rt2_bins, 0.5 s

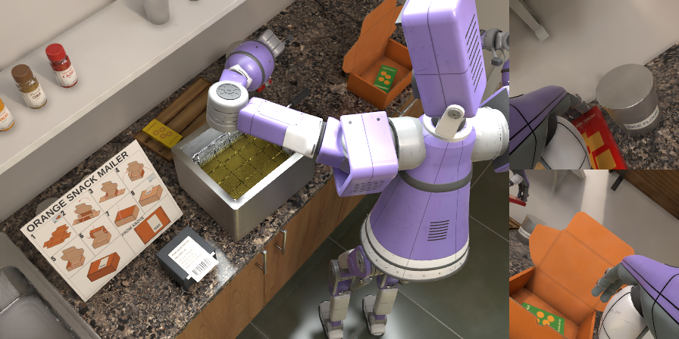R 473 -241 1110, 29 28 -91, 65 64 41, 73, tips 15 3 125, 21 91 125, 4 91 125, -13 91 122. L 495 371 1078, 1 -7 -100, -80 -60 3, 96, tips 15 24 117, 21 -112 120, 4 -112 122, -12 -112 118. Base. Camera -628 505 2234, 55 -7 -83, -13 -99 -1

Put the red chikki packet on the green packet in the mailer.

0 128 128 128 128 128 128 62 128 128 128 128 128 128 128 128 128 128 128 128 110 35 142 139 122 78 0 128 128 128 128 127 128 129 127 128 128 129 129 128 128 128
